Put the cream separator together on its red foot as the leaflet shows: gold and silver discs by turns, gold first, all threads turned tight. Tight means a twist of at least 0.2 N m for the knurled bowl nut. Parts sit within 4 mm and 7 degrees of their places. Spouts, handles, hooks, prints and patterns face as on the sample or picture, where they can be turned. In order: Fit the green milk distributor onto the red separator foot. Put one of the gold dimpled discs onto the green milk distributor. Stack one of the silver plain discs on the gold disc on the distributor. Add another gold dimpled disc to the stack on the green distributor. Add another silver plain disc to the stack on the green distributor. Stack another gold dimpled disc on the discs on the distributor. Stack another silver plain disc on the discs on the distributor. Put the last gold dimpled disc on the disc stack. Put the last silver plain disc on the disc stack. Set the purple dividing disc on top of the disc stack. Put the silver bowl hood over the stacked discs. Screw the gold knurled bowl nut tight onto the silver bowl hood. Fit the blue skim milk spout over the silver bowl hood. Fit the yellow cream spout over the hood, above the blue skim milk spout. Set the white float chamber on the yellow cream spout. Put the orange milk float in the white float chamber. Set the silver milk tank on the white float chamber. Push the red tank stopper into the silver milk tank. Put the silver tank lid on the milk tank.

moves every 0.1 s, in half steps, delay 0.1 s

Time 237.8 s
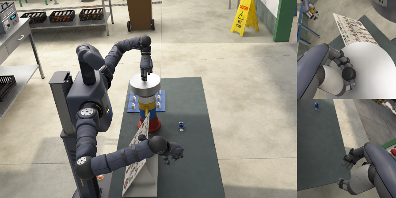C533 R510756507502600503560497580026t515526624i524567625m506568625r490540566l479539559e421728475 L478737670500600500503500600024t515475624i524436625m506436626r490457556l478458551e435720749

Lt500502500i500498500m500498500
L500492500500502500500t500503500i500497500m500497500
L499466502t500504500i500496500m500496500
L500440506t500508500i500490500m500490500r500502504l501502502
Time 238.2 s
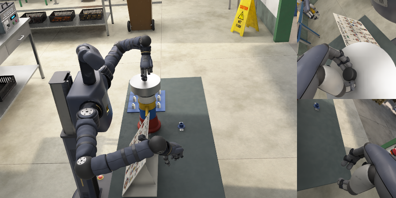C533 R510756507502600503560496580026t515526624i524567625m506568625r490540566l479539559e421728475 L478736670500600500503500600030t515478624i524433625m506433626r490457556l478458551e435720749

L503432531t500505500r500501503l500501503
L508440561r500502507l501502505
L512458586l500501503
L513476599r500500504l501502503
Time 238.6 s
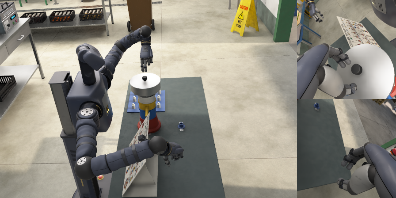C533 R510756507502600503560496580026t515526624i524567625m506568625r490540566l479539559e421728475 L479722678500600499503501600044t514483624i524424625m507424626r490459561l479460555e436717748

L511488603r500500502l500501503
L514492602r500500502
L514494602
L514494598r500500502l500500501
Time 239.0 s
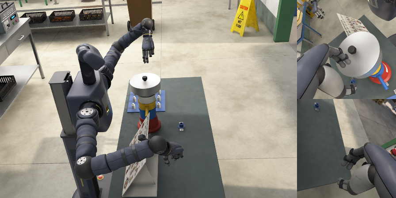C533 R510756507502600503560496580026t515526624i524567625m506568625r490540566l479539559e421728475 L482719703500600499503501600045t514484624i524424625m507424626r490459565l478461559e430721750

L508496572
L506498545e494494500
L505498532e494492500
L504498527e494490500
